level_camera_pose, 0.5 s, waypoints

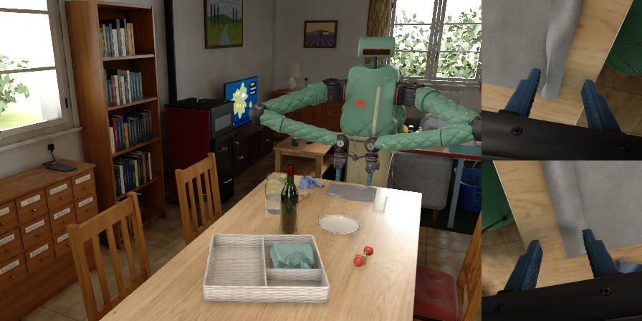R 553 768 2141, 0 100 0, -38 0 -93, 50. L 708 769 2078, 0 100 0, 38 0 93, 51. Base. Camera 811, 0 30 95, 100 0 0
R638692785500600500462500407050 L677692769500600500538500593051 B500500500

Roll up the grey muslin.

R639698786497600493462493408030 L677699770497600493538507592030
